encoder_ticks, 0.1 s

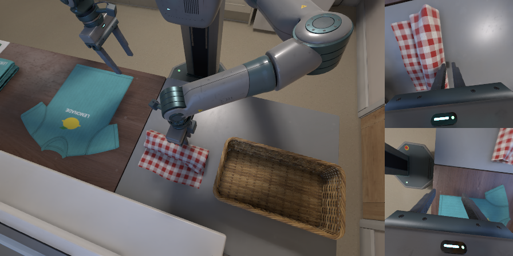R joints 128 39 -116 131 -66 64 -8, 439 -137 919, 1 14 -99, 100 -2 0, 84. L joints 103 33 -110 97 100 -76 -30, 628 179 800, 0 0 -100, -100 2 0, 19. Torso joints 545. Base. Camera 818 319 1437, -34 -19 -92, -32 94 -7
3509,2496,730,3537,1293,2780,1956,84,3223,2429,796,3155,3182,1180,1705,19,545,0,0,2048

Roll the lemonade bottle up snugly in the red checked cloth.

3509,2496,731,3536,1294,2781,1955,84,3233,2395,803,3055,3216,1155,1636,19,545,0,0,2048
